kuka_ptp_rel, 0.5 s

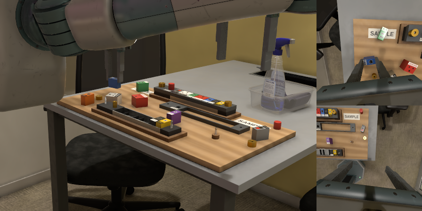R joints 113 59 -93 121 -71 98 -117, 483 -308 289, 0 0 -100, 0 -100 0, 128. L joints 88 62 -96 102 87 -82 -122, 579 409 79, 0 0 -100, 29 -96 0, 44. Torso joints 630. Camera -299 -988 497, 59 75 -30, 79 -61 2

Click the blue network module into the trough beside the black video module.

R: PTP_REL {A1 0.10, A2 -0.09, A3 0.04, A4 -0.11, A5 0.12, A6 0.10, A7 0.00}
L: PTP_REL {A1 2.98, A2 -10.72, A3 -0.16, A4 12.25, A5 1.69, A6 -1.96, A7 50.73}
L: GRIP(33.7)
SET_torso({t1 -1.2})
